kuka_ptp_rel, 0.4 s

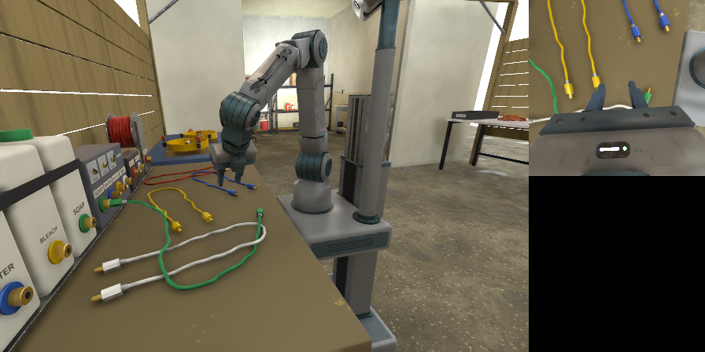R joints -46 5 -5 118 -28 73 128, 378 146 126, 14 -49 -86, -96 -26 -1, 42. Torso joints 410. Base. Camera 410 800 350, -19 -93 -32, -98 21 -3

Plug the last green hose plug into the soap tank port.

PTP_REL {A1 -2.29, A2 0.96, A3 1.80, A4 3.35, A5 7.14, A6 2.98, A7 16.63}
